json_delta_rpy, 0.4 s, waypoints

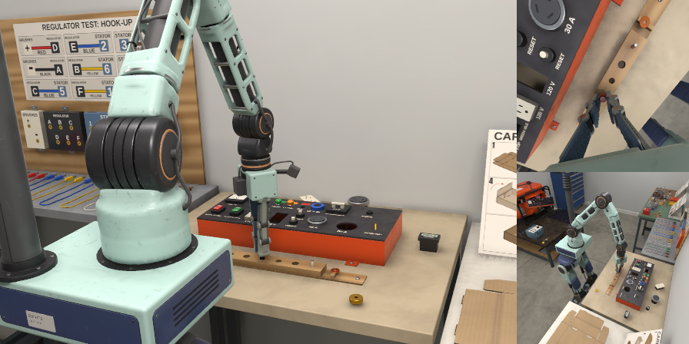R 444 18 52, 0 0 -100, -71 -71 0, 16. Base. Camera -578 -494 560, 86 43 -28, 43 -90 -6

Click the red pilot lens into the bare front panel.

{"arm": {"position": {"x": 1.2, "y": 0.0, "z": 18.6}, "rotation": {"roll": 0.0, "pitch": -0.1, "yaw": 0.0}, "grip": 0.05}}
